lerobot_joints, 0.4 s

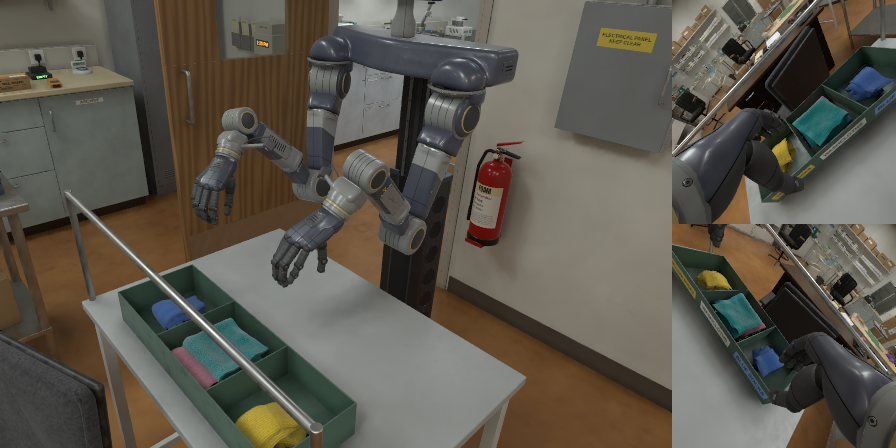R joints -25 29 27 107 5 -95 -25, 517 -120 243, 8 3 -100, 91 41 9, 43, tips 15 18 124, 21 76 125, 4 76 125, -12 76 121, -27 78 109. L joints -3 29 12 106 9 -94 -17, 534 204 249, 9 -2 -100, -97 20 -9, 80, tips 15 1 124, 21 -94 125, 4 -94 125, -13 -94 121, -27 -93 108. Torso joints 677. Base. Camera 1071 847 794, -62 -63 -46, -73 69 4
{"right_j1.pos": -25.4, "right_j2.pos": 29.1, "right_j3.pos": 26.8, "right_j4.pos": 106.6, "right_j5.pos": 5.1, "right_j6.pos": -94.6, "right_j7.pos": -25.3, "right_grip.pos": 45, "right_thumb_x.pos": 14.8, "right_thumb_y.pos": 17.9, "right_thumb_z.pos": 124.2, "right_index_x.pos": 21.3, "right_index_y.pos": 76.0, "right_index_z.pos": 125.4, "right_middle_x.pos": 4.0, "right_middle_y.pos": 75.8, "right_middle_z.pos": 125.3, "right_ring_x.pos": -12.4, "right_ring_y.pos": 76.1, "right_ring_z.pos": 121.5, "right_little_x.pos": -27.3, "right_little_y.pos": 78.1, "right_little_z.pos": 109.2, "left_j1.pos": -3.1, "left_j2.pos": 28.7, "left_j3.pos": 11.8, "left_j4.pos": 105.5, "left_j5.pos": 8.5, "left_j6.pos": -93.5, "left_j7.pos": -17.5, "left_grip.pos": 83, "left_thumb_x.pos": 14.9, "left_thumb_y.pos": 0.8, "left_thumb_z.pos": 124.3, "left_index_x.pos": 21.1, "left_index_y.pos": -94.1, "left_index_z.pos": 125.3, "left_middle_x.pos": 3.7, "left_middle_y.pos": -94.1, "left_middle_z.pos": 125.0, "left_ring_x.pos": -12.7, "left_ring_y.pos": -94.4, "left_ring_z.pos": 121.4, "left_little_x.pos": -26.9, "left_little_y.pos": -92.7, "left_little_z.pos": 107.9, "t1.pos": 677.1, "forward.pos": 0.0, "left.pos": 0.0, "turn_left.pos": 0.0}

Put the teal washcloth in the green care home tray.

{"right_j1.pos": -25.4, "right_j2.pos": 29.1, "right_j3.pos": 26.8, "right_j4.pos": 106.6, "right_j5.pos": 5.1, "right_j6.pos": -94.6, "right_j7.pos": -25.3, "right_grip.pos": 45, "right_thumb_x.pos": 14.9, "right_thumb_y.pos": 17.7, "right_thumb_z.pos": 124.2, "right_index_x.pos": 21.2, "right_index_y.pos": 76.0, "right_index_z.pos": 125.4, "right_middle_x.pos": 4.1, "right_middle_y.pos": 75.9, "right_middle_z.pos": 125.2, "right_ring_x.pos": -12.4, "right_ring_y.pos": 76.2, "right_ring_z.pos": 121.4, "right_little_x.pos": -27.4, "right_little_y.pos": 78.2, "right_little_z.pos": 109.2, "left_j1.pos": 1.3, "left_j2.pos": 29.4, "left_j3.pos": 14.0, "left_j4.pos": 108.2, "left_j5.pos": 14.0, "left_j6.pos": -98.4, "left_j7.pos": -24.1, "left_grip.pos": 83, "left_thumb_x.pos": 15.0, "left_thumb_y.pos": 0.7, "left_thumb_z.pos": 124.3, "left_index_x.pos": 21.1, "left_index_y.pos": -94.3, "left_index_z.pos": 125.3, "left_middle_x.pos": 3.8, "left_middle_y.pos": -94.3, "left_middle_z.pos": 125.0, "left_ring_x.pos": -12.6, "left_ring_y.pos": -94.6, "left_ring_z.pos": 121.3, "left_little_x.pos": -27.7, "left_little_y.pos": -95.8, "left_little_z.pos": 106.4, "t1.pos": 677.1, "forward.pos": 0.0, "left.pos": 0.0, "turn_left.pos": 0.0}
